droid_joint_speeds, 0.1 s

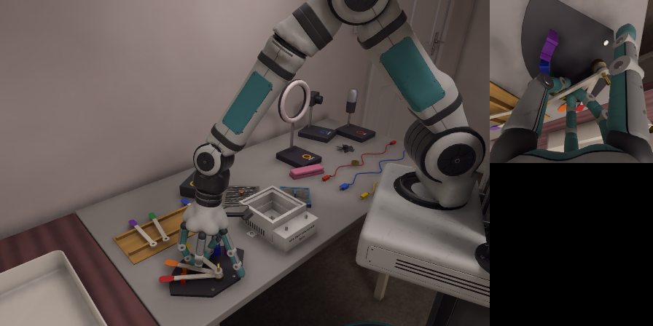R joints -25 31 117 24 26 -77, 498 251 33, 6 22 -97, 17 96 23, 12, tips 0 -16 146, 97 -32 142, 6 10 144, -9 12 146, -91 -29 145. Torso joints 608. Base. Camera 119 756 611, 41 -79 -46, -89 -46 0

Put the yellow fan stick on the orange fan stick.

[0.00, 0.00, 0.00, 0.00, 0.00, 0.00, 0.86, 0.000, 0.000, 0.000, 0.000, 0.000, 0.000, 0.010, 0.013, 0.000, 0.000, 0.000, 0.000, 0.000, 0.000, 0.000, 0.000, 0.000, 0.000, 0.00]
